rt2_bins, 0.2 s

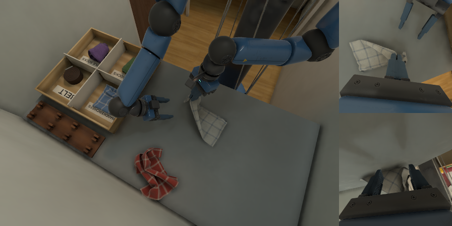R 428 -172 50, -57 51 -64, -74 -66 13, 65. L 364 -84 140, 26 -16 -95, -50 -87 1, 2. Base. Camera 664 9 731, -30 -22 -93, -50 86 -4

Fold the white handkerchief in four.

0 129 128 129 128 129 133 78 129 128 128 126 131 150 254 128 128 128
